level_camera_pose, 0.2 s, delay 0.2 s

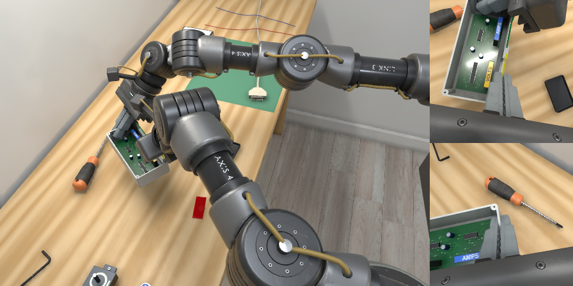R -246 634 607, -57 73 -36, -57 -4 82, 2. L -134 603 527, -31 81 49, 82 -4 57, 1. Camera 747, -1 75 67, 100 1 0
R438658402443573464443496582002 L467651382469581549582496557001

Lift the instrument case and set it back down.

R439658402443573463443497582000 L467654382469581549582496557000
